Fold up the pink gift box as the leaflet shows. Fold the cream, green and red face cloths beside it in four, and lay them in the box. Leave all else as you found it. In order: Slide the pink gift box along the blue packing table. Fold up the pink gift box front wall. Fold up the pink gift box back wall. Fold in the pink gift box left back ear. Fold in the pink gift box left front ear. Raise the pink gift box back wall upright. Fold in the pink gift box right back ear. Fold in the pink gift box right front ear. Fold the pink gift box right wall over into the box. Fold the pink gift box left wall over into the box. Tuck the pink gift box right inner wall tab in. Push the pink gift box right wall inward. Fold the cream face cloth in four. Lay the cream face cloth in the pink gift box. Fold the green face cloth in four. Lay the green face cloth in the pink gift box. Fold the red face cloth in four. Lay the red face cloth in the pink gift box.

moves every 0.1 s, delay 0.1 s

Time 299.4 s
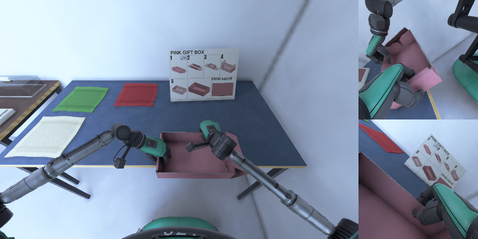C548 R527630341499595531488469594000t515536624i521551624m505549624r487548622l472552609e592595242 L479637312504600499400504500004t515460622i520442623m504441623r488437620l473439609e396582255 E500544

Lt503477490i500515495m500508498r500502500l500503500
hold
Lt503476489
Lt503474488i499516494m501508497r500502500l501502499
hold
R500503499503501500500
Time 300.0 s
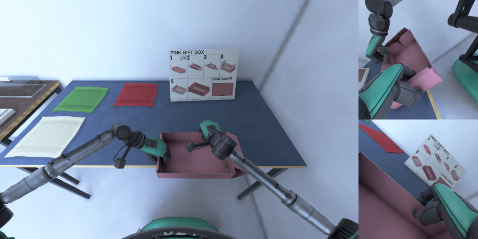C548 R527630341499595531488469594000t515536624i521551624m505549624r487548622l472552609e592595242 L479637312504600500400504500003t515461623i521443624m504442624r488440621l473441609e397582255 E500544

R500504498506501500500 L500501500r500502500l500501500
L500502500
R500503498r502494497l501498499 L500504500
L500505500r500503499
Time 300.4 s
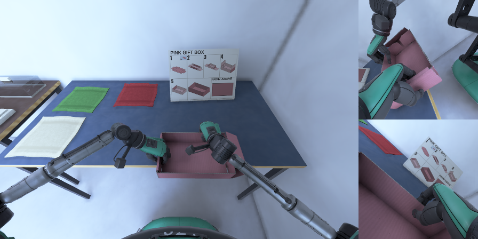C548 R527630341499593536488464593000t515536624i521551624m505549624r487548622l472552609e591596240 L479637312504600500400504500003t515461623i522443624m505442624r488441621l473441609e397582255 E500544

L500506500
L500507500
L499508500
hold
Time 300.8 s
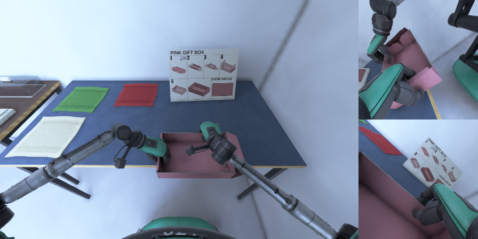C548 R527630341499593536488464593000t515536624i521551624m505549624r487548622l472552609e592596241 L480637313504600500400504500003t515461623i522443624m505443624r488442621l473441609e397582255 E500544

hold
hold
R500502501t500507498i500497499m500497499r501497498l501499500 L500505499
R500500501t501500500i500499500m500499500r500499500l500500501 L500503499
R500498501t500499500i500501500m500501500r500501500l500501500
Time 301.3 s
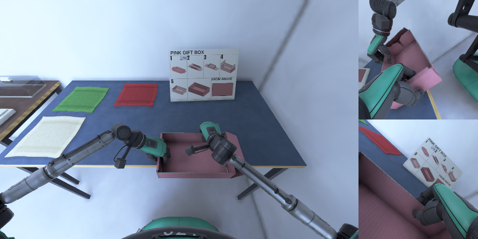C548 R527630340499593536488465593000t515536624i521552625m505550624r487548622l472552609e592596240 L479637312504600500400504500003t515461623i522443624m505442624r488442621l473441609e397582255 E500544

R500495500t500499500i500502500m500502500r500502500l500502500
R498487500501500500500t500498500i500502500m500502500r500503500l498505500
R497479499t500498500i500503500m500503500r500503500l500503500
R497476499t500492500i500510500m500512500r500510500l500510500
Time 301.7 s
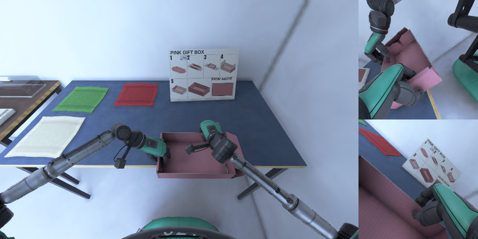C548 R526625340499593536488464593005t515533624i521554625m505553625r487551622l471556609e592596241 L479637312504600500400504500003t515461623i522443624m505442624r488442621l473441609e396582255 E500544

R497478499i500511500m500512500r500514499l500510500
R498486500t500496500m499510500r501512500l500507500
Rm499505501r501508500l501506500
R500499500
